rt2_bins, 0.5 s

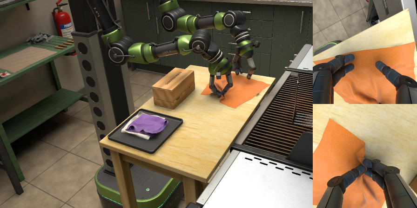R 588 -93 18, 0 0 -100, -91 -40 0, 0, tips 0 -7 146, 12 5 147, -12 4 147. L 623 83 29, 0 0 -100, 85 -52 0, 44, tips 0 31 145, 12 -30 146, -12 -30 147. Base. Camera 1063 -1187 687, -51 70 -51, 84 53 -11

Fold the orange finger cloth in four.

0 128 128 128 128 128 128 255 128 128 128 128 128 128 128 128 128 128 128 122 128 128 128 166 128 128 128 128 128 128 128 128 128 128 128 128
